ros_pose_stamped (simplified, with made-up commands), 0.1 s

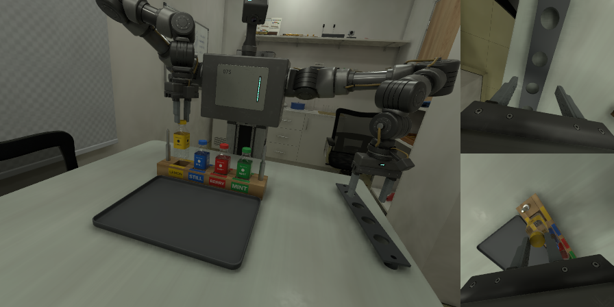R 365 -140 220, 0 0 -100, -93 38 0, 30. L 375 479 80, 0 0 -100, 12 -99 0, 76. Base. Camera 1042 237 370, -91 -25 -33, -30 95 9
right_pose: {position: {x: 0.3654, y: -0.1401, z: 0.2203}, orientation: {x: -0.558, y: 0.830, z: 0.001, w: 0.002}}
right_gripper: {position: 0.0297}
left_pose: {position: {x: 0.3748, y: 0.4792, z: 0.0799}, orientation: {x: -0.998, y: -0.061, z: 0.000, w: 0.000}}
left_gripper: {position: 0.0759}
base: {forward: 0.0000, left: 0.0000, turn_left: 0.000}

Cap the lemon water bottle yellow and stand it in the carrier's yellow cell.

right_pose: {position: {x: 0.3642, y: -0.1394, z: 0.2162}, orientation: {x: -0.558, y: 0.830, z: 0.001, w: 0.002}}
right_gripper: {position: 0.0000}
left_pose: {position: {x: 0.3756, y: 0.4805, z: 0.0757}, orientation: {x: -0.998, y: -0.060, z: 0.000, w: 0.000}}
base: {forward: -0.0001, left: 0.0000, turn_left: 0.000}
